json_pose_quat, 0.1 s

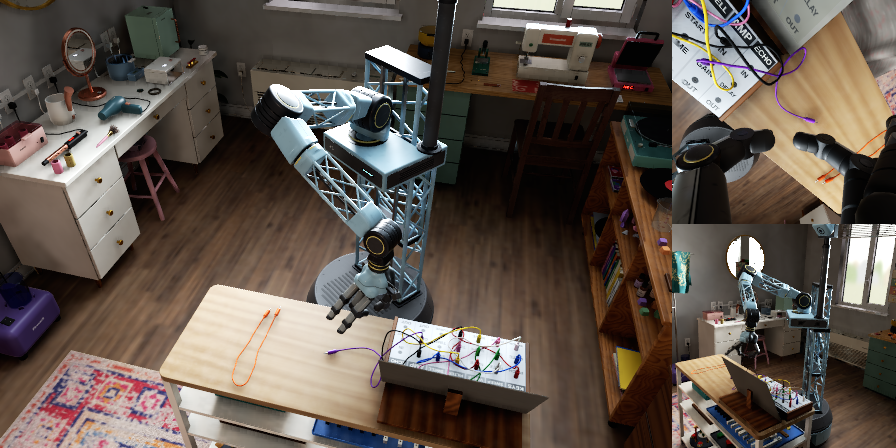R 467 526 193, 11 1 -99, 99 -10 10, 21, tips 0 -23 158, 30 125 157, 0 21 160, -30 124 157. Base. Camera 1189 1318 1410, -46 -62 -63, -80 60 0
{"arm": {"position": [0.467, 0.526, 0.193], "rotation": [0.032, 0.740, 0.670, 0.043], "gripper": 0.021, "thumb": [0.000, -0.023, 0.158], "index": [0.030, 0.125, 0.157], "middle": [0.000, 0.021, 0.160], "ring": [-0.030, 0.124, 0.157]}, "base": [0.000, 0.000, 0.000]}

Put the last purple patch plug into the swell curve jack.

{"arm": {"position": [0.500, 0.504, 0.193], "rotation": [0.030, 0.630, 0.775, 0.051], "index": [0.030, 0.124, 0.157]}}
